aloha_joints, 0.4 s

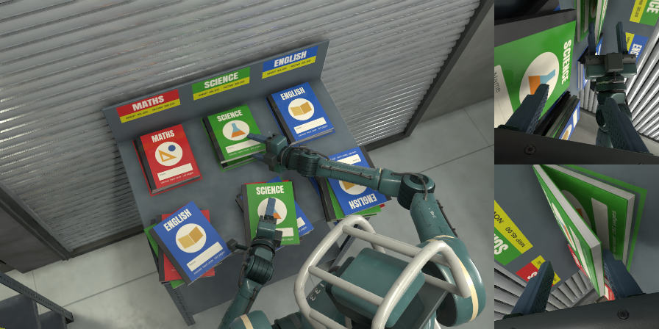R joints 56 25 -78 75 18 -21 -24, 654 -26 954, 75 51 -42, -50 3 -87, 57. L joints 2 22 -40 129 -1 -50 -69, 420 18 992, 77 -50 -39, 33 -21 92, 66. Torso joints 484. Base. Camera -15 287 2302, 41 -18 -90, -37 -93 2
[0.027, 0.389, -0.698, 2.248, -0.019, -0.867, -1.212, 0.60, 0.984, 0.439, -1.354, 1.317, 0.307, -0.364, -0.421, 0.52, 0.484, 0.000, 0.000, 0.000]

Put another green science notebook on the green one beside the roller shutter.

[0.027, 0.389, -0.698, 2.249, -0.019, -0.868, -1.213, 0.60, 1.047, 0.449, -1.441, 1.322, 0.459, -0.387, -0.434, 0.73, 0.484, 0.000, 0.000, 0.000]
